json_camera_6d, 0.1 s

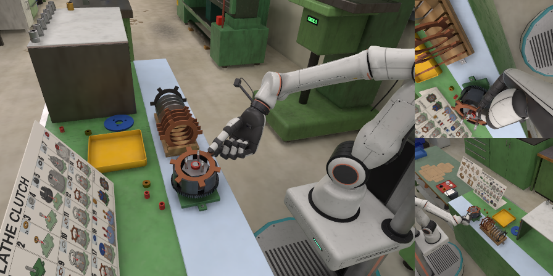R 18 41 889, -71 46 -53, -3 74 67, 0, tips 23 58 176, 24 76 178, 9 64 89, -14 61 79, -31 59 72. Base. Camera 1498, 4 -81 -59
{"arm": {"position": [0.018, 0.041, 0.889], "rotation": [-0.706, -0.492, 0.509, -0.027, 0.737, 0.675], "gripper": 0.000, "thumb": [0.023, 0.058, 0.176], "index": [0.024, 0.076, 0.178], "middle": [0.009, 0.064, 0.089], "ring": [-0.014, 0.061, 0.079], "little": [-0.031, 0.059, 0.072]}, "base": [0.000, 0.000, 0.000]}

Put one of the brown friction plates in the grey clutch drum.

{"arm": {"position": [0.019, 0.042, 0.890], "rotation": [-0.700, -0.493, 0.517, -0.029, 0.743, 0.669], "gripper": 0.000, "thumb": [0.028, 0.090, 0.162], "index": [0.030, 0.043, 0.161], "middle": [0.009, 0.064, 0.089], "ring": [-0.014, 0.061, 0.079], "little": [-0.031, 0.059, 0.072]}, "base": [0.000, 0.000, 0.000]}
